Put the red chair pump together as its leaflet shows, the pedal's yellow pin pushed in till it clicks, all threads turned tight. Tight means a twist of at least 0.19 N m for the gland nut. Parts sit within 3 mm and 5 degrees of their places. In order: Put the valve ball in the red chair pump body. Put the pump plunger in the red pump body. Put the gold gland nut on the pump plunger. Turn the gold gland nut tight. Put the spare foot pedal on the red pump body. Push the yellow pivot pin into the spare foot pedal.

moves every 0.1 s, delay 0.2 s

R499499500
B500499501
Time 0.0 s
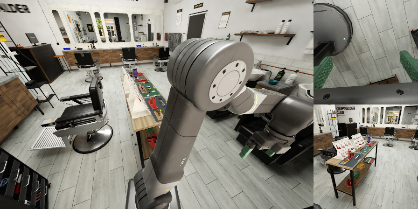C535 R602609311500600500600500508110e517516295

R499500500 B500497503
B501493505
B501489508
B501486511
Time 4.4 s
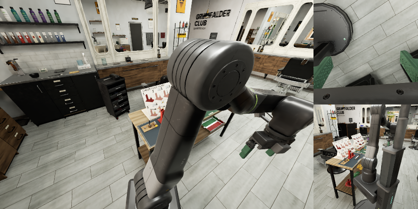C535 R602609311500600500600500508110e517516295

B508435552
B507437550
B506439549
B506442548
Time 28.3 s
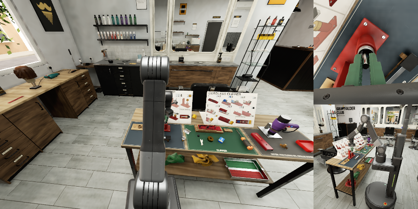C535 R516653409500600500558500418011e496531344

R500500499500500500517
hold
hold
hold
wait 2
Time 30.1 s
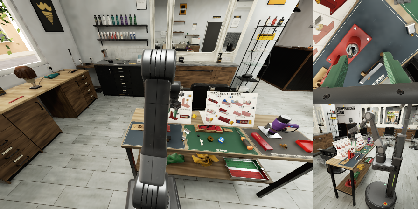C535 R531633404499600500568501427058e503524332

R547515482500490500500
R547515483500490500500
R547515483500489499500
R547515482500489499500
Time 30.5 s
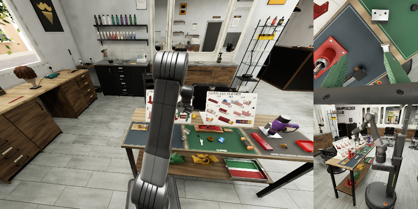C535 R552640396499600500578501438058e512527334

R548515482500490499500
R548515483500490499500
R547515483500490499500
R546515483500490499500
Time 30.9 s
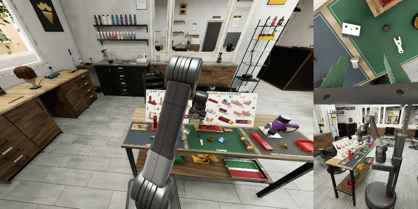C535 R573647389500600500588500452058e525532337

R543517484500490499500
R539519486500491500500
R531523488500493500500
R522527491500494499500
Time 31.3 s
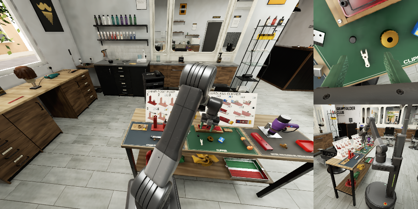C535 R593655382500600500594500466058e538539339

R513526495500495499500
R506519497
R502511498500499499500
hold
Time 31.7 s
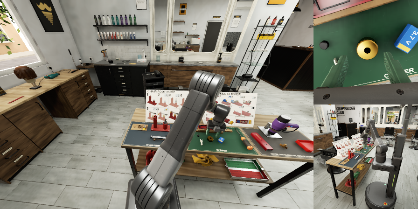C535 R602666379500600500597500474058e545545342

hold
hold
R499502499
R499506499501500500500
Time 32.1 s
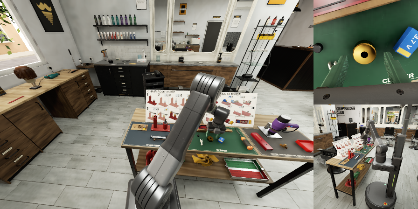C535 R602668379500600500597500475058e545546342

R499512500
R499515500
R498513500
R498508500
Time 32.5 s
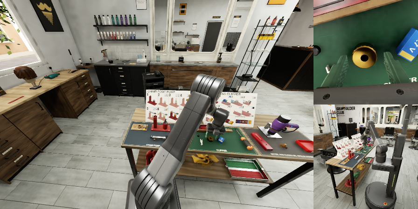C535 R602673379500600500597500475058e547549344

hold
R499500499
R499499499500500500470
hold
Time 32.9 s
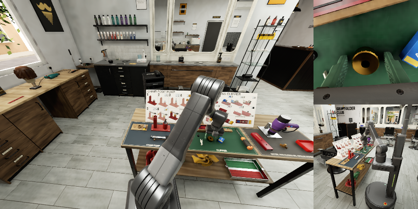C535 R602675379500600500597500475058e548550345

hold
hold
hold
hold
hold
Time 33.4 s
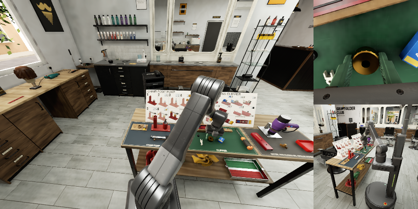C535 R602675379500600500597500475041e548550345

hold
R499492499
R499485499
R498475499501499500500
R494468501500496500500
R483469504500488500500
R471475509500481500500
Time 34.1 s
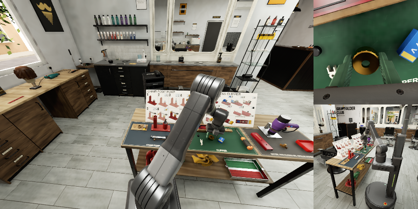C535 R602668379500600501597500476041e544544341

R460481512500474500500
R453485514500469500500
R451487515500467500500
R451487516500467500500
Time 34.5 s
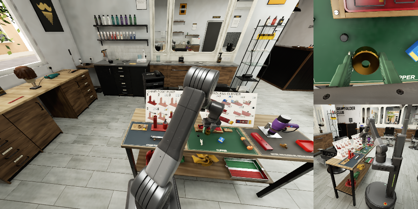C535 R588658384500600500600500509041e532537340

R451486516500467500500
R451486515500466501500
R450487514500466501500
R451487515501467500500
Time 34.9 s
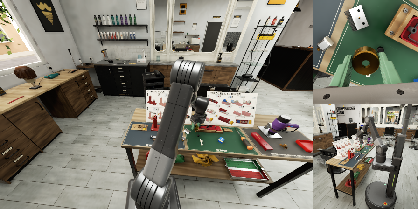C535 R566652391500600500582500557041e519531339

R450487515501467500500
R451487515500467500500
R451486515500467500500
R452487515500468501500
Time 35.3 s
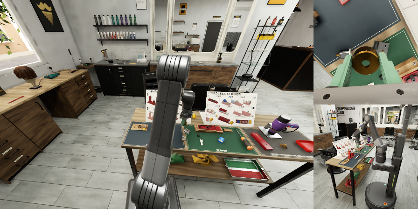C535 R545647399500600501543499590041e507528338

R456490513500470501500
R462493511501474500500
R470497509501479500500
R478501506500484500500
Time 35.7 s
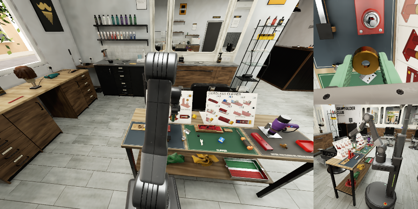C535 R525643405500600500496500600041e499526337

R486503504500489501500
R492502502500493501500
R497501500
hold
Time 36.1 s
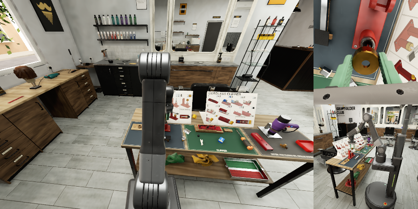C535 R516643408500600500474499597041e496527338

R500499499
hold
R500499499
R500502499
R500506500
R500512500
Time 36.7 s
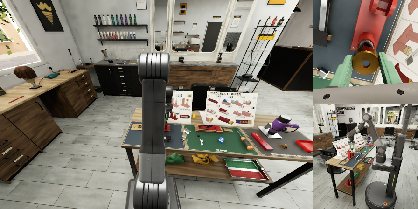C535 R516644408499600500473499596041e496527339

R500515500500500499500
R500514500
R500512499
R500512499
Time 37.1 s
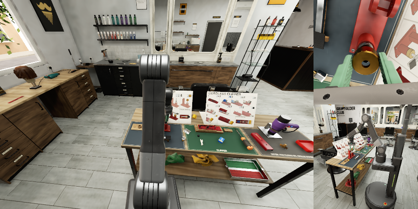C535 R516650409500600500473500596041e496530343

R500513499
R500510499
R500506499501502500500
R500503499501513500500
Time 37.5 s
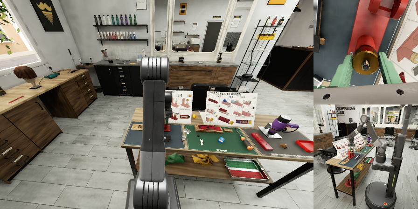C535 R516656409500600500473500596041e496532346

R500500500500526500500
R500500500500539500500
R500500500500548500500
R500500500500551500500
